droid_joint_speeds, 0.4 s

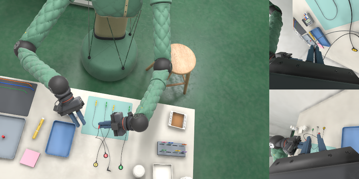R joints 59 37 -34 96 -120 70 -141, 972 -234 240, 69 45 -57, 18 -87 -47, 22. L joints 63 4 -33 63 -93 87 -20, 958 -134 156, -13 -85 -52, 84 18 -51, 5. Torso joints 543. Camera 1340 -192 1465, -40 17 -90, 8 99 15

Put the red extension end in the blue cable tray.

[0.03, 0.06, 0.03, 0.00, -0.01, 0.18, 0.15, 0.79, 0.06, -0.03, -0.12, 0.03, -0.22, -0.06, -0.53, 1.00, 0.000]
